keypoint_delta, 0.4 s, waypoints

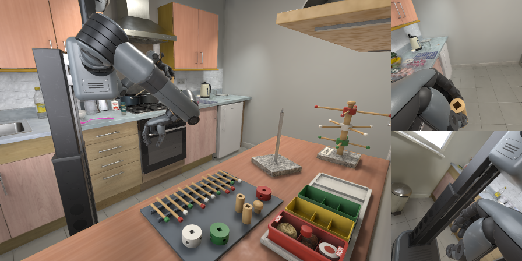R -172 287 754, -18 98 5, -95 -19 26, 22, tips 17 28 124, 25 66 125, 6 66 125, -13 40 67. L -190 69 1628, 43 88 -19, -41 0 -91, 19, tips 17 -27 123, 25 -63 125, 6 -63 125, -14 -43 56. Base. Camera 474, 0 30 95, 100 0 0

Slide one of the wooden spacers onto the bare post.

R500500499495499502504500499t500500499i500500499m500500499r500500500 L501499499506501514494501488t505462483i498522491m500520491r500500500 B511500456
